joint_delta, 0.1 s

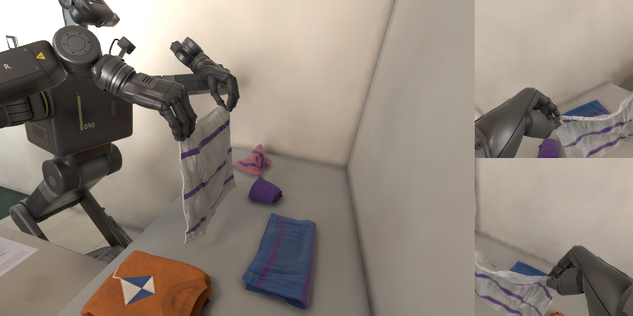R joints 104 54 -72 113 71 -60 60, 528 -124 1138, 25 42 -87, 93 16 34, 0, tips 14 38 126, 17 52 126, 4 50 126, -13 47 122, -28 49 110. L joints 103 45 -65 125 56 -90 87, 487 111 1139, 37 -28 -89, -93 -15 -34, 0, tips 14 -46 122, 21 -58 126, 4 -51 124, -13 -51 122, -27 -52 109. Torso joints 240. Base. Camera 842 -541 1304, -38 83 -40, 89 45 9

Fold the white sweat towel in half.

R494501493514476495510500t504529488i503483493m501492496r500500500l500500500 L490501489514480493508500t503485493i499513495m500501498r500500500 B500500500
